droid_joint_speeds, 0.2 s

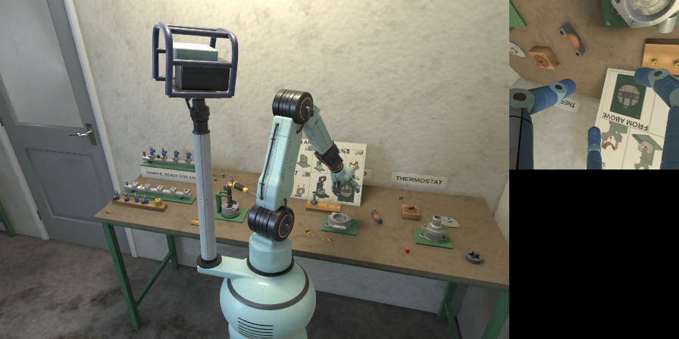R joints 22 10 127 -70 14 -8, 430 -245 171, 38 -43 -82, 62 77 -11, 83, tips 0 -32 146, 50 29 147, -50 29 147. Torso joints 296. Base. Camera -926 -234 996, 83 26 -49, 28 -96 -3

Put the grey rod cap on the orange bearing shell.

[0.19, 0.51, -0.38, -0.77, 0.26, -1.14, 0.42, 0.000, 0.000, 0.000, 0.000, 0.000, 0.000, 0.000, 0.000, 0.000, 0.000, 0.000, 0.000, 0.00]
